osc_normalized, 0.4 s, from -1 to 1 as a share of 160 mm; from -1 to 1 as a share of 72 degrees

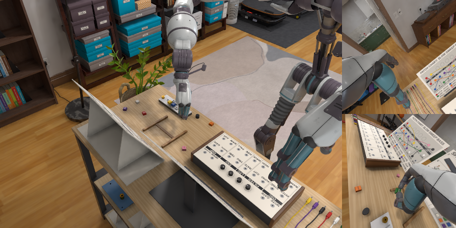R 642 -135 79, 1 -1 -100, 58 81 0, 3, tips 24 41 133, 27 73 136, 9 55 79. L 771 488 483, 0 0 -100, -100 0 0, 119, tips 22 14 152, 30 -130 154, 6 -130 154. Base. Camera 1186 668 936, -38 -65 -66, -86 52 -1

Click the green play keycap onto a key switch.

[-0.070, -0.345, -0.034, 0.000, 0.000, 0.283, 1.00, 0.000, 0.000, 0.000, 0.000, 0.000, 0.000, 0.000, 0.000, 0.000, 0.000, 0.000, 0.000, 0.000, 0.000, 0.000, -1.00, 0.000, 0.000, 0.000, 0.000, 0.000, 0.000, 0.000, 0.000, 0.000, 0.000, 0.000, 0.000]
